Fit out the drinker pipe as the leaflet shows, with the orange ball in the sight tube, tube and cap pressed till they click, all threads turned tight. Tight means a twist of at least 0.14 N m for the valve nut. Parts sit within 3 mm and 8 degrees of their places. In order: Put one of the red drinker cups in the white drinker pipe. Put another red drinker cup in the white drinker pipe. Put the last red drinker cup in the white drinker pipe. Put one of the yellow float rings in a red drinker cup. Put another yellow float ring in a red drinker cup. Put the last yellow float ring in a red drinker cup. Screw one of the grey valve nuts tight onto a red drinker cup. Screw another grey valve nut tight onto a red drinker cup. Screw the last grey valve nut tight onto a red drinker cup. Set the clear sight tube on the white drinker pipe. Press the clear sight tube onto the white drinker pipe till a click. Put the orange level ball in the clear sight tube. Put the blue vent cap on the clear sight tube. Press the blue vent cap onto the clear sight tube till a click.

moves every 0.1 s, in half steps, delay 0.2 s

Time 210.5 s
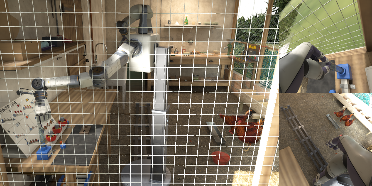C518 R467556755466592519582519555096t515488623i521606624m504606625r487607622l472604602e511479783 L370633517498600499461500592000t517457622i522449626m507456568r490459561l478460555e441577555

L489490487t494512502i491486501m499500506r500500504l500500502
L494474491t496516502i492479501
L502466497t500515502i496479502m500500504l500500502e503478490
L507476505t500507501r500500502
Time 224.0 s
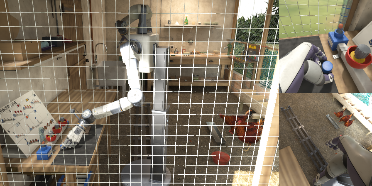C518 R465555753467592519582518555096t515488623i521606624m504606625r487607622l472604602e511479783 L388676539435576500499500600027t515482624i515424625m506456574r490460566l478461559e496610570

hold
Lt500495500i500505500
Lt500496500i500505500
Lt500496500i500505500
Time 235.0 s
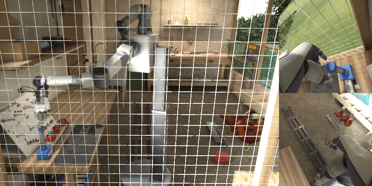C518 R465555753467592519582518555096t515488623i521606624m504606625r487607622l472604602e511479783 L370630516500600500473500596027t514483625i516424625m506456574r490460566l479461559e446575552

L496518502500498500500
L497522500
L497520500
hold
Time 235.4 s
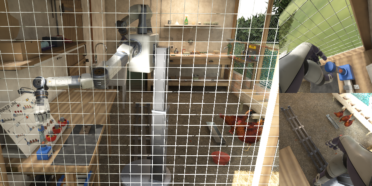C518 R466555753467592520582518555096t515488623i521606624m504606625r487607622l472604602e511479783 L370632516500600500472500596026t515482624i515425625m506456575r490460566l479461560e445577553

hold
hold
hold
Lt500496500i499504500
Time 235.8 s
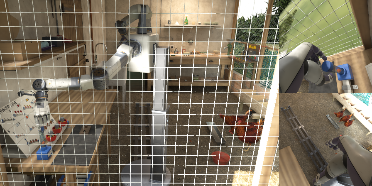C518 R465555753467592520582518555096t515488623i521606624m504606625r487607622l472604602e511479783 L370634516500600500472500596026t515482624i515425625m506456575r490460566l479461560e445578554

hold
Lt500496500i500504500
Lt500496500i500504500
hold
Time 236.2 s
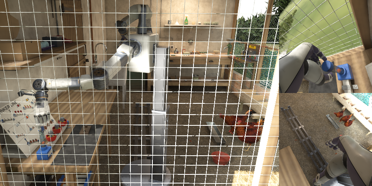C518 R465556753467592520582518555096t515488623i521606624m504606625r487607622l472604602e511479783 L370634516500600500472500596022t515479624i515428625m506456574r490460566l479461560e445578554

Lt500497500i500504500
Lt500497500i500504500
Lt501500500i500501500
Lt500499500m500500499r500500499l500500499
L500496500m500500498r500500498
L500494500t500498500i501503500l500499498
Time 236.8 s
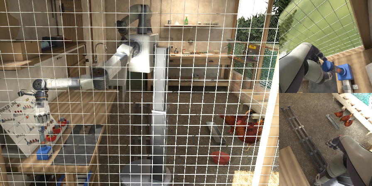C518 R465556753467592520582518555096t515488623i521606624m504606625r487607622l472604602e511479783 L370634516500600500472500596018t515476624i515430625m506456574r490460566l479461559e445578554

L500492500m500500498
L500492500
Lt500498499i500503499r500500499
Lt500497499
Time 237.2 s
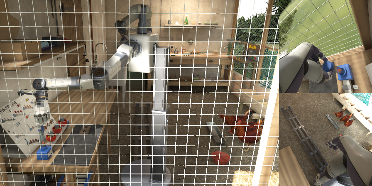C518 R465556753467592520582518555096t515488623i521606624m504606625r487607622l472604602e511479783 L370633516500600500472500596017t515476625i516431626m506456572r490460564l478460558e445577554

hold
L500498500
L500496500t500499500i500502500
L500488500t500499500i500501500
L500480500t500502500i500498500
L500476500t500504500i500496500
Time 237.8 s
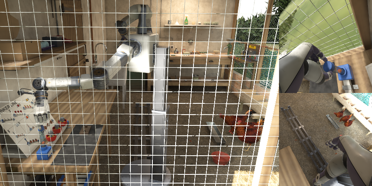C518 R465556753467592520582518555096t515488623i521606624m504606625r487607622l472604602e511479783 L370633516500600500472500596017t515476624i515431625m506456572r490460563l478460557e445577553

L509478501499500502500t500514500i500486500m500500501r500500501l500500501
L526486509497500508500t500524500i500476500m500500502r500500502e542466466
L540492516496500512500t500530499i500469498l500500501
L542494520497500515500t500523499l501500501e563466464
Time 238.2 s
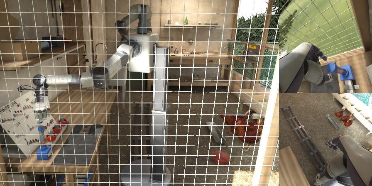C518 R465556753467592519582518555096t515488623i521606624m504606625r487607622l472604602e511479783 L371628516499600499472500596030t515484624i515421626m506456572r490460564l478460558e446575552

L537496521497500518500m500500501r500500501e561494477
L533496519496502517500e564518486
L537498517494500518500l500501501e570540496
L549496520493500524500e588554504
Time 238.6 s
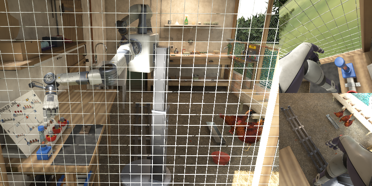C518 R466556753467592520582518555096t515488623i521606624m504606625r487607622l472604602e511479783 L378626520487599496472500596071t515512623i515395624m506456574r490460566l479460559e459569544

L564494524491500533500e608558511
L572492527490500535500
L572492529489500536500
L567492530490500535500
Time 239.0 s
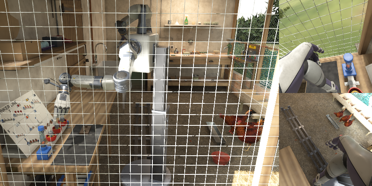C518 R465556753467592519582518555096t515488623i521606624m504606625r487607622l472604602e511479783 L389625525467594491472500596071t515512623i515394624m506456574r490460566l478461560e477579545

L561494529492498531500e600528535
L537498517496498519500
L511502505498500506500
hold
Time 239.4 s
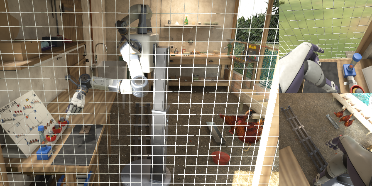C518 R465555753467592519582518555096t515488623i521606624m504606625r487607622l472604602e511479783 L402623531446583484472500596071t515512623i515394624m506456574r490460566l478461560e501588551

hold
L498500499500500500500
hold
L502500501
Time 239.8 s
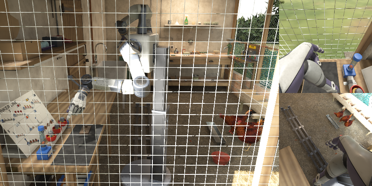C518 R465556753467592520582518555096t515488623i521606624m504606625r487607622l472604602e511479783 L402623531445582484472500596071t515512623i515394624m506456574r490460566l478461560e504588552

hold
hold
hold
hold
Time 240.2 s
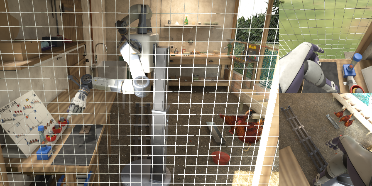C518 R466556753467592519582518555096t515488623i521606624m504606625r487607622l472604602e511479783 L403623531445582484472500596071t515512623i515394624m506456574r490460566l478461560e504588552

hold
hold
hold
hold
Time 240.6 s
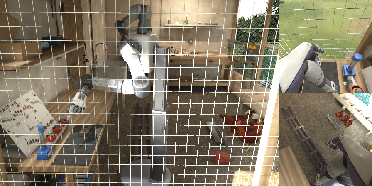C518 R465556753467592520582518555096t515488623i521606624m504606625r487607622l472604602e511479783 L402623531445582484472500596071t515512623i515394624m506456574r490460566l478461560e504588552

hold
hold
hold
hold
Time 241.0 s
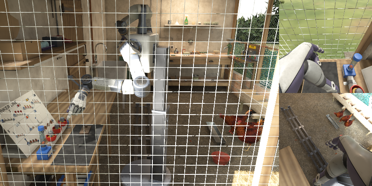C518 R465556753467592520582518555096t515488623i521606624m504606625r487607622l472604602e511479783 L402623531445582484472500596071t515512623i515394624m506456574r490460566l478461560e504588552

hold
hold
hold
hold
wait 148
done
